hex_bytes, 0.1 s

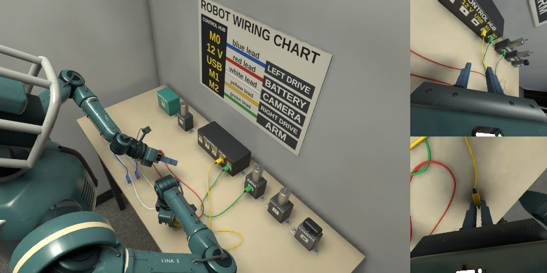R -123 927 512, 0 100 -2, -18 -2 -98, 11. L -133 832 713, 80 58 11, 50 -57 -65, 34. Base. Camera 954, 0 70 72, 100 0 0

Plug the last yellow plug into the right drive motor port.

7EF7C97697E280283CFFF800800800800800800B13800800800
